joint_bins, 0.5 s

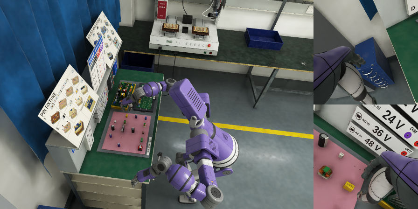R joints 110 55 -68 98 57 -74 45, 623 -255 81, 0 0 -100, 100 -4 0, 32, tips 15 23 124, 23 70 125, 7 70 125, -10 40 66. L joints 77 104 -22 129 -96 74 -131, 420 380 197, 0 0 -100, -97 -26 0, 96, tips 15 12 123, 21 -106 124, 4 -106 125, -13 -107 122. Torso joints 301. Base. Camera 373 950 1480, 1 -68 -73, -100 -7 6

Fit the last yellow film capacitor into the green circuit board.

124 127 127 128 124 131 130 85 128 128 128 128 128 128 128 128 128 128 128 128 128 128 128 128 128 128 128 255 128 128 128 128 128 128 128 128 128 128 128 128 128 128 128 128
